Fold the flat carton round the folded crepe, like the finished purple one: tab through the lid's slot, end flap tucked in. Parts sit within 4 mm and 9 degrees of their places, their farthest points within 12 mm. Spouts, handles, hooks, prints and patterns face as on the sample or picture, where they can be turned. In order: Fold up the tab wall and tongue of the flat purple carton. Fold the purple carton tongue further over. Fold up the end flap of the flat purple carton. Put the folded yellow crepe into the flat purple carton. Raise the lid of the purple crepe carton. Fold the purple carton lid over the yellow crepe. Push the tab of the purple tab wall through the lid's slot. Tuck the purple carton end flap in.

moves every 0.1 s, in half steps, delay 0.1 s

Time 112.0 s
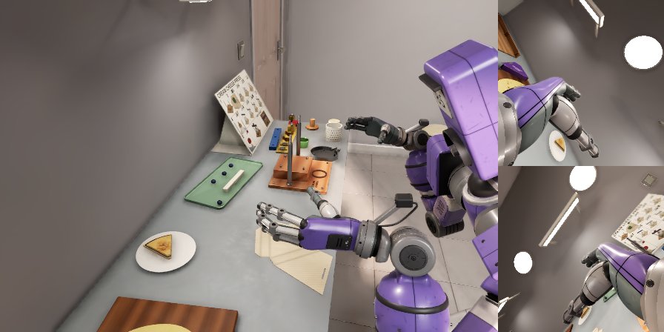C529 R592618514431487429435468569096t515488623i521606624m504606625r487607622e662695495 L519597388444491583583504556096t515512623i521394624m504394625r487393622e576674337

hold
R500496500 L500496500
R500488500e514484503 L502486500e498494518
R502474500e520470502 L502474500e497486530
R502462500e520458502 L502462500e499474532
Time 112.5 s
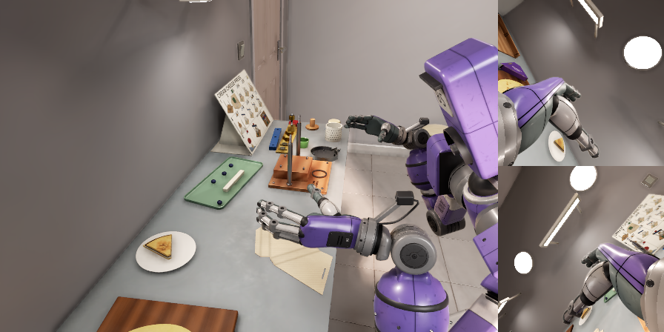C529 R592616514431487429435468569096t515488623i521606624m504606625r487607622e663694495 L519595388445491583583504556096t515512623i521394624m504394625r487393622e575673338

R500452500e517452506 L500452500e497462528
R500444500500500502500e517446512 L500442500500500502500e491452527
R500448500e513450513 L500446500e492454523
R502452500e509454507 L502452500e496458519
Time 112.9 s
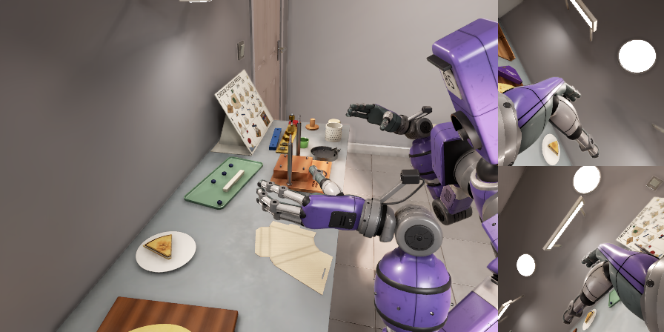C529 R592605514431487429435467569096t515488623i521606624m504606625r487607622e667684497 L519584388445490583583505556096t515512623i521394624m504394625r487393622e574665344

R500456500e506458503 L500456500e500460516
R500456500e506456503 L500456500e501458514
R500456500e506456503 L500456500e501458514
R500460500e506458499 L502460500e505462514
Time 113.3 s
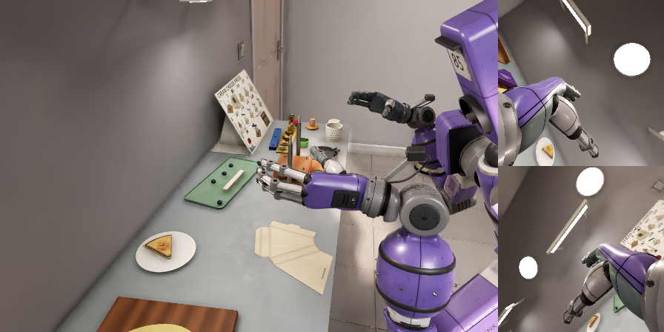C529 R592595513431487429435467569096t515488623i521606624m504606625r487607622e668674499 L519575388445490583583505556096t515512623i521394624m504394625r487393622e574656348

R500458500e504458500 L502458500e507460513
R502456500e504456502 L500454500e506458516
R502456500e506456499 L500456500e508458515
R500458500e506456497 L500458500e512460515
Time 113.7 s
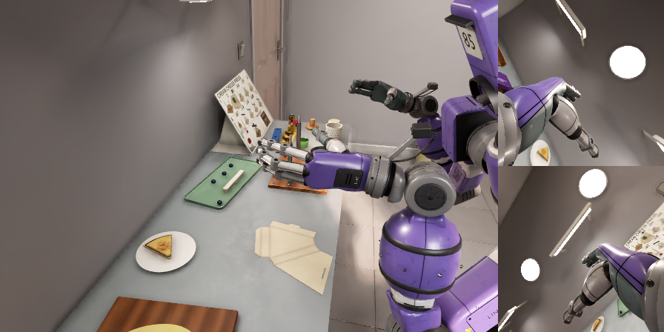C529 R592586513431487429435467569096t515488623i521606624m504606625r487607622e669665499 L520565388445490583583505556096t515512623i521394624m504394625r487393622e575647351

R500458500e506454499 L500456500e512458517
R500460500e508454499 L498460500e514460519
R498462500e510454495 L498464500e520464520
R496476500e511460485 L496480500e532472519
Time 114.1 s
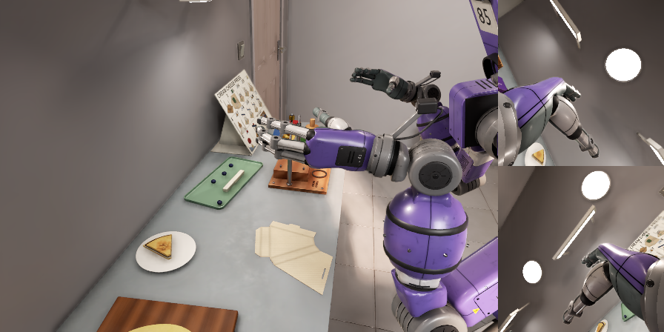C529 R592577513431487429435467569096t515488623i521606624m504606625r487607622e671655499 L519556388445490583583505556096t515512623i521394624m504394625r487393622e577638354

R498488500500500498500e511472489 L496492500500500498500e524484520
R498502500e508490495 L496504500e512498515
hold
hold
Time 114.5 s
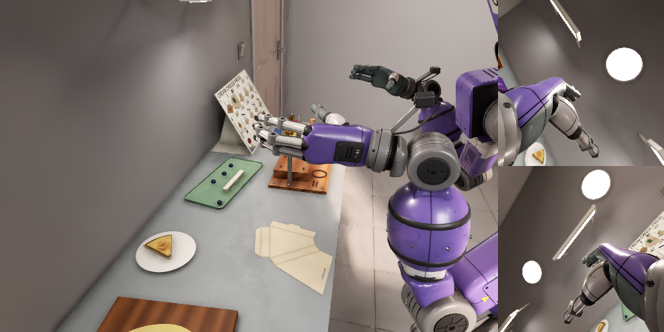C529 R591576514431487429435468569096t515488623i521606624m504606625r487607622e673649497 L519556388445491583583504556096t515512623i521394624m504394625r487393622e582635358

L502496500
R500496500
B500501500
B500505501
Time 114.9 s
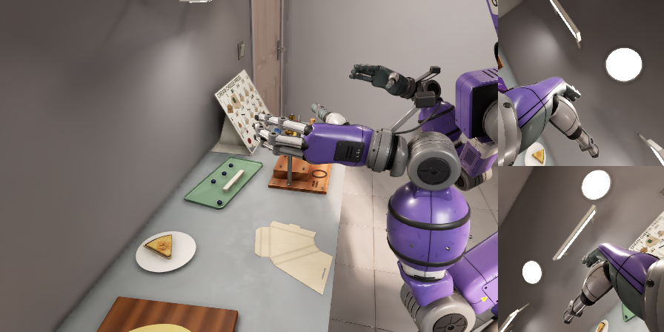C529 R591575513431487429435468569096t515488623i521606624m504606625r487607622e673649497 L519555388445491583583504556096t515512623i521394624m504394625r487393622e582635358

B501511502
B502517504
B502523505
B503528506
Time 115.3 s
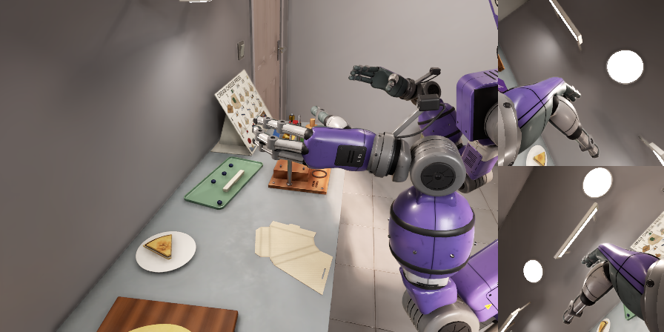C529 R589575508431487428434468569096t515488623i521606624m504606625r487607622e671649494 L518555382444491582582504557096t515512623i521394624m504394625r487393622e581635354

B503531507
B503534508
B503535508
B503537508
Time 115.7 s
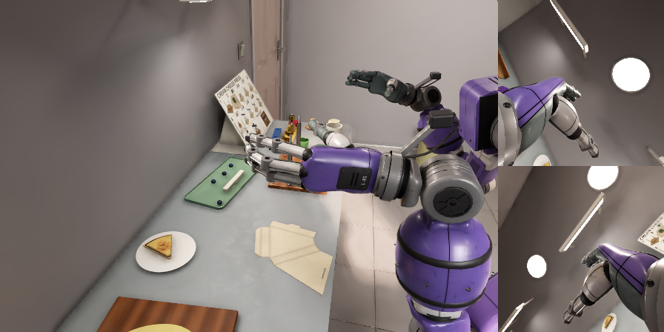C529 R584575494433487427433468567096t515488623i521606624m504606625r487607622e666649482 L515555366442491581581504558096t515512623i521394624m504394625r487393622e579635340

B503536508
B503536508
B503533508
B503529507
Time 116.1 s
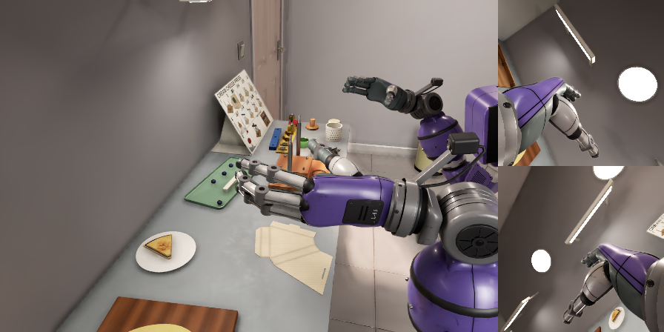C529 R578575477435487425431468565096t515488623i521606624m504606625r487607622e661649467 L512555347440491580580504560096t515512623i521394624m504394625r487393622e577635323

L500498502 B502524505
B502519504
B501514503
B501507502
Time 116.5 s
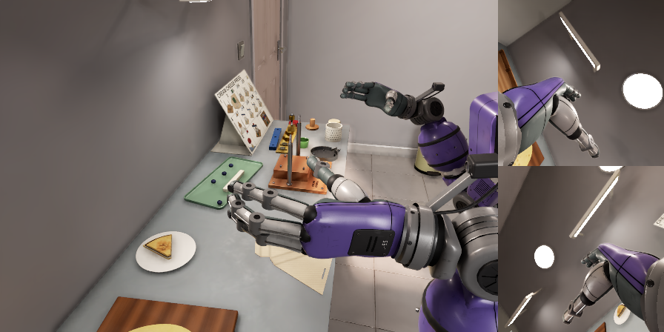C529 R574575465436487424430468564096t515488623i521606624m504606625r487607622e657649455 L511555335439491579579504561096t515512623i521394624m504394625r487393622e575635310

hold
hold
hold
hold
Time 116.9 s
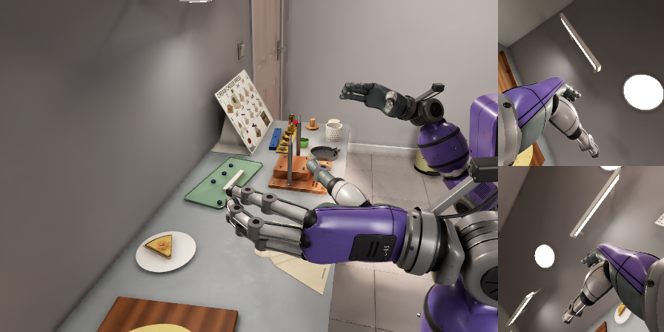C529 R574575465436487424430468564096t515488623i521606624m504606625r487607622e656649455 L510555335439491579579504562096t515512623i521394624m504394625r487393622e575635309

hold
Lt503498501i500498499
Lt530479502i501490496m500493499r500498499
Lt556449491i503474485m500482496r499488496
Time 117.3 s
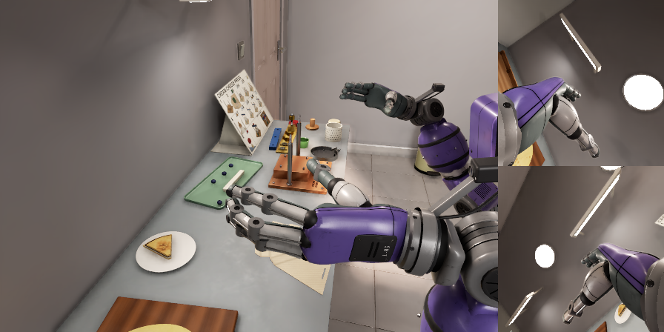C529 R574575465436487424430468564096t515488623i521606624m504606625r487607622e656649455 L510555335439491579579504562096t517511623i521394624m504394625r487393622e575635309

Lt556421471i505467477m500468489r497480491
Lt522410454i505472477m500463480r496468480
Lt490430460m500475485r496475482
Lm501488491
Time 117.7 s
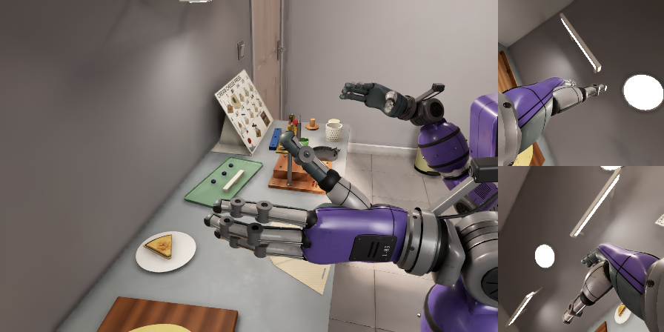C529 R574575465436487424430468564096t515488623i521606624m504606625r487607622e656649455 L510555335439491579579504562048t579423589i526363604m504356611r484366608e575635309

Lt484486493m501494494r499494493
Lt490494498i500496495
Rm500499500 Lt495497498
Ri498500500m500488501r500494501 Lr500499499
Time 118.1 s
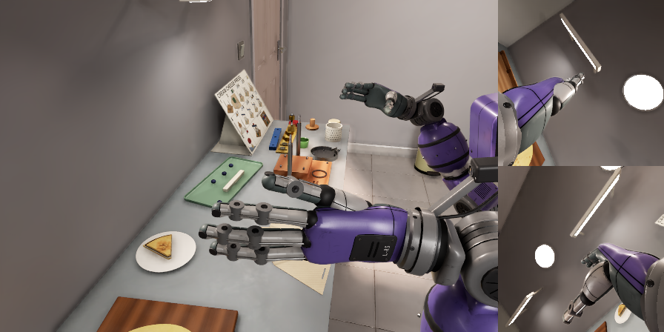C529 R574575465436487424430468564096t515488623i521606624m504606625r487607622e656649455 L510555335439491579579504562029t557398576i526360601m505347603r483356598e575635309

Ri496500500m500457488r500467498 Lt499499499
Ri495500500m502442464r502438474
Rm502455454r502444453
Ri498500500m502479464r504469449
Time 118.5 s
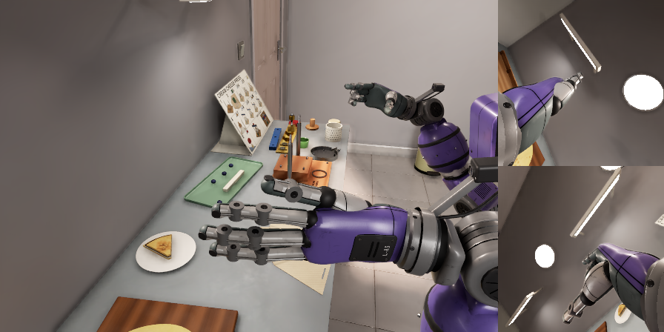C529 R574575465436487424430468564077t515488623i517605624m504554603r487557610e656649455 L510555335439491579579504562028t556396574i526359601m505347602r482355597e575635309

Rr502492471
Rm500498493
Rm500499496r500500495
R494506500504498498500t500505501i499495501 L502508506496502500500
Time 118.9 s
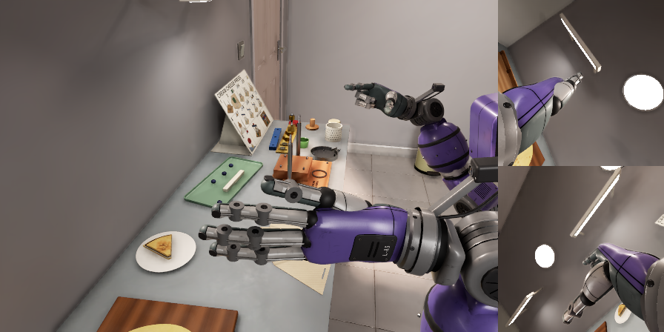C529 R574575465436487424430468564072t515488623i516605624m506544577r490540570e656649455 L510555335439491579579504562028t556396574i526359601m505347602r482355597e575635309

R484520498512496496500t500510501i499489501 L509524520488506500500
R470534497520492491500t500512501i500489501 L515542538480512501500
R460546495526490487500t500511499i500488496 L519556551472518501500
R454554495532490485500t500511494i500487488 L522564559468520501500
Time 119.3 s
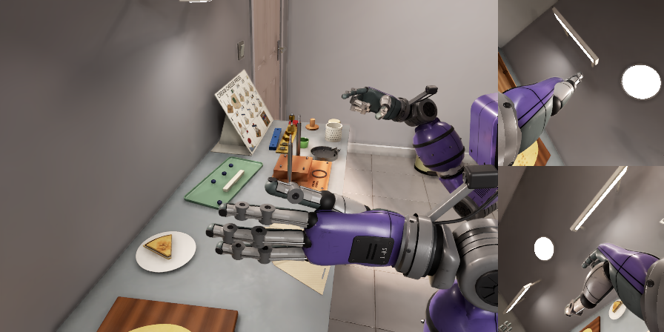C529 R570580464439498421426465558055t515499624i515594625m506543575r490541566e655648456 L513561340444499583582510556028t556396574i526359601m505347602r482355597e578638308

R452556495534488485500t500512487i501486483 L524568561466520501500
R450556493534488485500t500512484i501489487 L524568561466520501500
R450556493534488485500t501510487i502490493 L524566561466520503500
R452556493534490485500t501512493i501490498 L524566561468520501500
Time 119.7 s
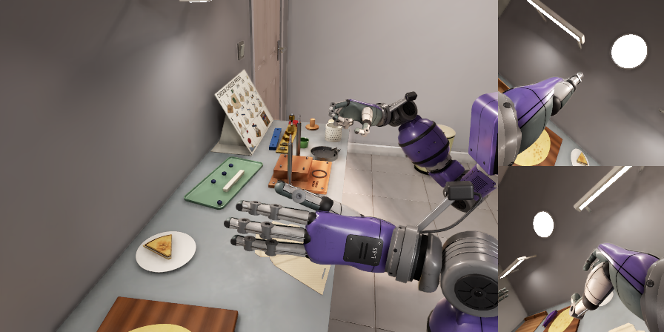C529 R560593463447523418418461542031t516514611i516577609m506543575r490540566e652644463 L518576353456519588589523540028t556396574i526359601m505347602r482355597e585642304

R452556493534490485500t501510498i501489500 L524566563468520501500
R450556493534488483500t501511499i501489500 L524568563466522501500
R452556493534488485500i501495500 L524566561466520501500
R450558491534488485500t501505500i501495500 L524568563466520501500
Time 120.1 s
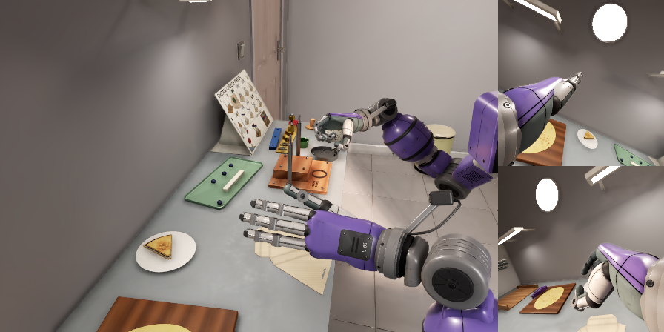C529 R550606462458548423411463525012t517526606i518564608m506543575r490540566e648639471 L524591367469540586593532519028t556396574i526359601m505347602r482355597e589644301

R452556491534490485500t500505500 L524566563466520501500
R452554491534490485500t500498499i501494498m500501499 L522566563466520501500
R450556489534488485500t500497500i500499500m500501500 L524568565466520501500
R450556489532488485500t500502500 L524564563468520501500
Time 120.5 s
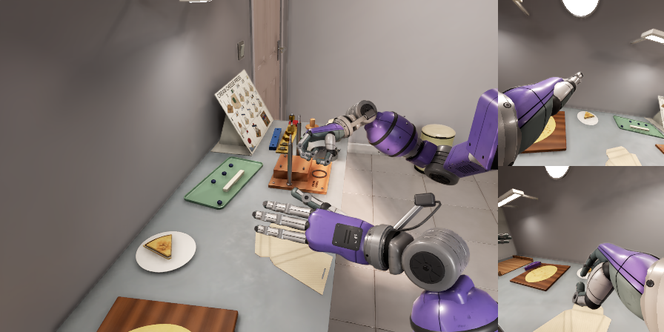C529 R540619460471570434405469508006t517530606i519559607m506543574r490540566e641631478 L529606380480561577594535497028t556396574i526359601m505347602r482355597e589644300

R450556491532490485500t501506499i501495498m500500499r500500499 L524564563468520501500
R452556491534490487500t500501500i499501500m501500500r500499500 L524566565468520501500
R452556489534490487500t500501500i499500500 L524566565468520501500
R450558489532490487500i499504501m500500501r500500501 L524568563466520503500
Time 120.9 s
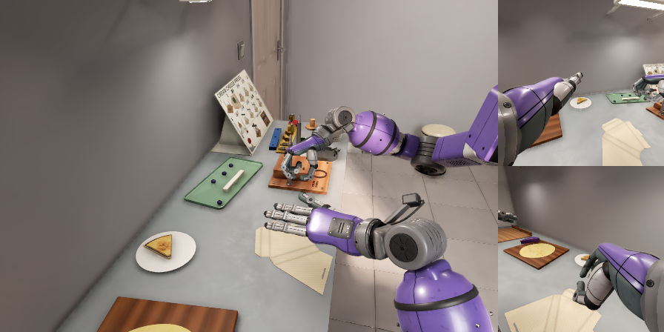C529 R529634459486587453402481492005t518532606i518559607m507544574r490540566e628624482 L535623395491579561591531473028t556396574i526359601m505347602r482355597e585643307

R448558488534488485500 L526568567466520503500
R450560487534488485500 L524568567466520501500
R452558489534488487500 L524566565468520501500
R452560487534488485500 L526568567468520501500e479486551
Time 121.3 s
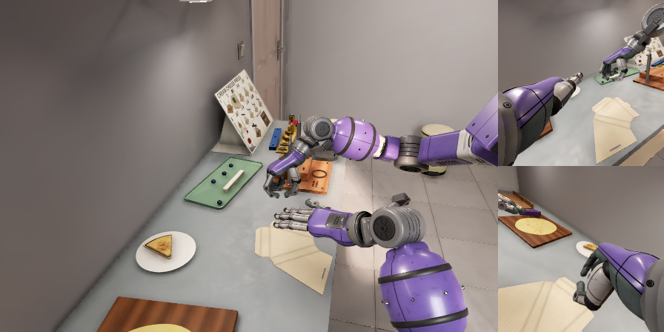C529 R520645457498596472402493482005t518533606i518561608m506544574r490540566e617622480 L540636406496590543586525455028t556396574i526359601m505347602r482355597e582642314

R450560487534488485500 L526570567468520501500
R452562487532490487500 L526570567466520503500
R456566489530490487500 L526570567466520503500
R466566491524492491500 L526568565468518501500
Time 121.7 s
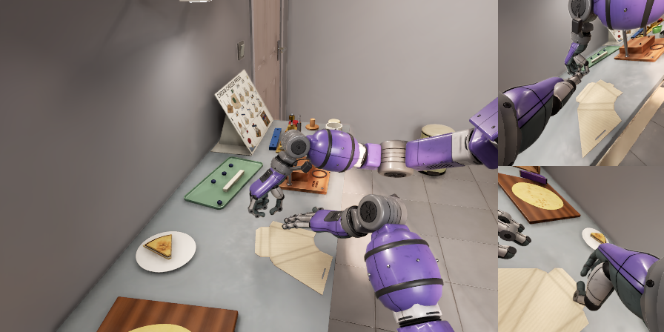C529 R510659456510599495404509474005t518533606i518561608m506544574r490540566e602622472 L546652420500598519578512438028t556396574i526359601m505347602r482355597e578639326

R482566495514496496500 L524572561472518501500e482468559
R496556498 L519574547478514501500e471460539
R500530500 L509570524488508500500e472466513
L504554506498502500500e484482496
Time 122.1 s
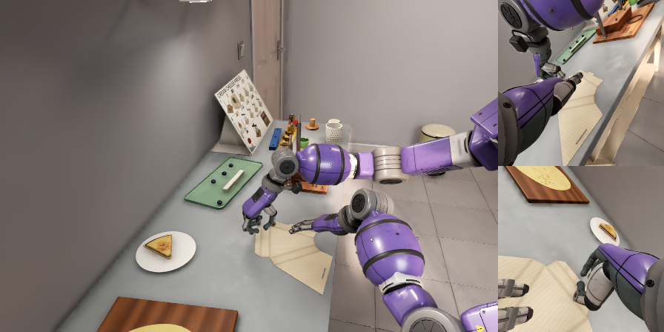C529 R507671455514599504405515472005t518533606i518561608m506544574r490540566e596624466 L550667430500600500570500429028t556396574i526359601m505347602r482355597e574633338

L500526500e494494492
hold
hold
hold
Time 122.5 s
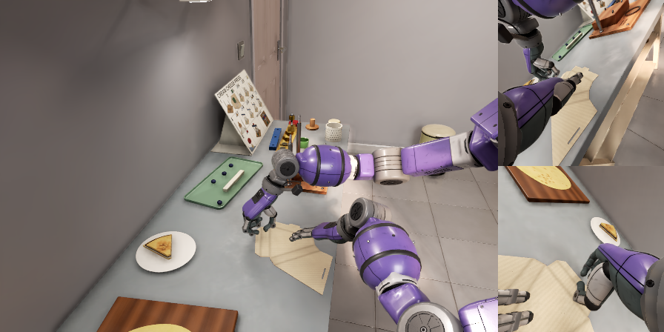C529 R507671455514599504405514472005t518533606i518561608m506544574r490540566e596624465 L550672431500600500570500429028t556396574i526359601m505347602r482355597e572631338

hold
R494504500 L496510498
R486510500 L494520498e494494496
R486512500 L494528498500500502500e490490494
R492512498 L496528500502500502500e496496494
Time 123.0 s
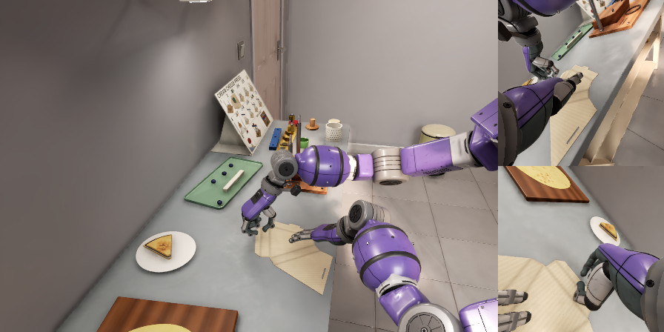C529 R505672455514599504405514472005t518533606i518561608m506544574r490540566e595624464 L550674431500600500570500429028t556396574i526359601m505347602r482355597e572630337

R496512500 L500526500502500502500
R496510500 L504524500
R496508500 L504524498
R496506500 L504522496
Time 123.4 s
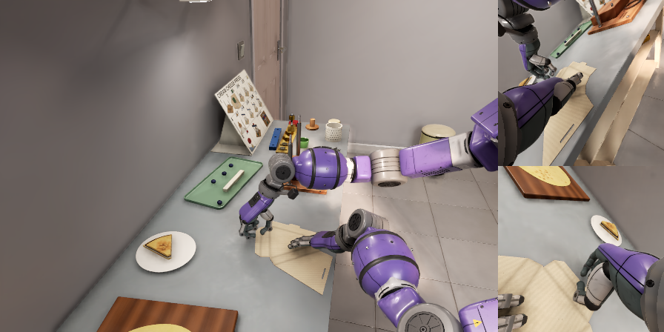C529 R504674455514599504405514472005t518533606i518561608m506544574r490540566e593624463 L549680431499600501570502429028t556396574i526359601m505347602r482355597e572631337

R496506500 L504522494
L504522494
R498504500 L504518496i501498497
Li501499498m500503504
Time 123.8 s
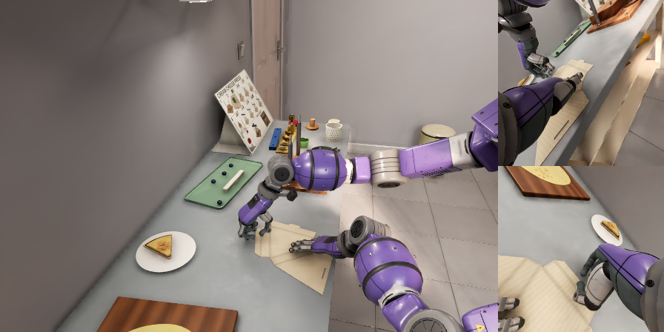C529 R503675455514599504405514472005t518533606i518561608m506544574r490540566e593624462 L550683430497600503570504429031t556396574i526357598m505344598r482355597e574633336

hold
Li501500498m500505506r500501502
Li501500498m500506507
Li501500498m500506508r500502502
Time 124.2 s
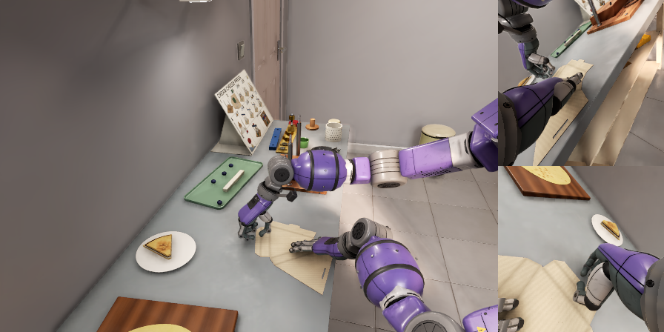C529 R503676455514599504405514472005t518533606i518561608m506544574r490540566e593624462 L550683430496600504570505429031t556396574i526356597m504343597r482354596e574633335

Li502500498m500507508r500501500
R498500502 Li502500497m500507509
Li502499496m500508509r500501502
R498500502 Lm500509510r500502503
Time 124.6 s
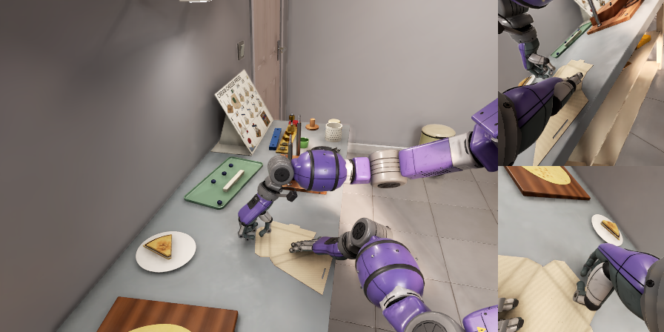C529 R503676455514599504405514472005t518533606i518561608m506544574r490540566e593624462 L550683430496600504570505429032t556396574i527356596m504343598r482354596e574633335

hold
L500512496i499501502m500510510r500501500
R498504502 L502516496i499502504m500510510r500501501
R496512502 L504526492i499502505m500510511r501502502
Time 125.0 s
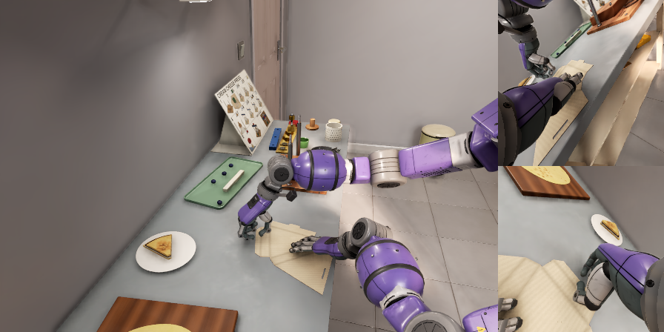C529 R503676456514599504405514472005t518533606i518561608m506544574r490540566e593624462 L550683430496600504570505429031t556396574i528355593m504344599r482355597e574633335

R496518502 L506528492m501509510
R500518502 Li500501502
R504512502 Li499502503m501511513
R506504502 Li499503503m501512513r501504505
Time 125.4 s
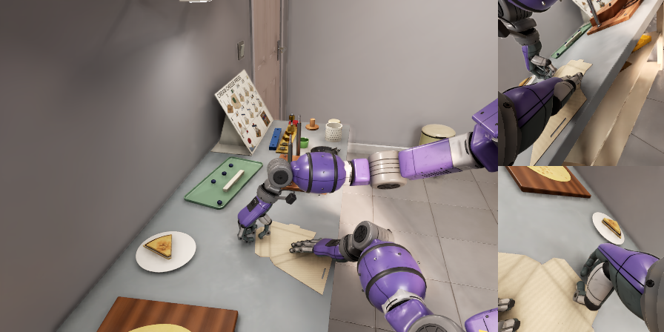C529 R503679456513599504405514472005t518533606i518561607m506544574r490540566e592625461 L550685430495600505570508429033t556396574i527354595m504342596r482353595e575634334

R508504502 Lm501513514
R510504502i500500501 L502520494m501514515r501505506
R510502502 Li499503504m501517518r501505506
R508502500 Li499503504m502518518r501506507
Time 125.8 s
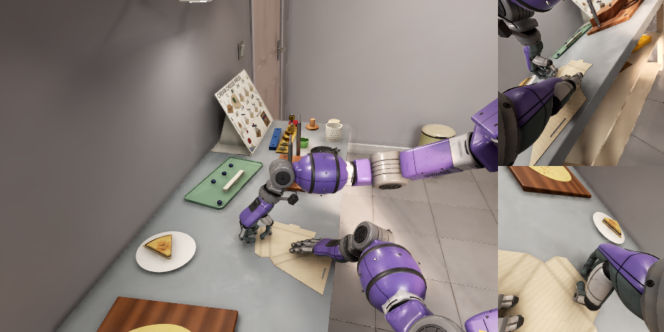C529 R504679456513599504405514472005t518533606i518562608m506544574r490540566e594625462 L550685430494600506570508429032t556396574i527355595m504343596r482353595e575634334

R506500500i500497499 Li499504504m502518518
R504496500i501495499 Lm502516517
R506492500498500502500 Lm502517517
R506488502496500508500i501493498 Li499504504m502517517r501505506
